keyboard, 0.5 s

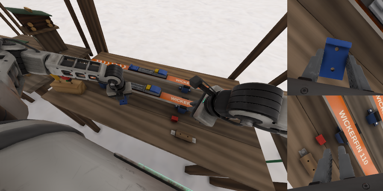R 192 326 202, -3 87 50, 58 -39 72, 13. L -117 436 326, -3 98 20, 98 0 18, 41. Base. Head 23 52. Camera 519, 0 78 62, 100 0 0

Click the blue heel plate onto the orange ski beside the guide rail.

L> a17 r21 w40 i2 q29 j3 x13
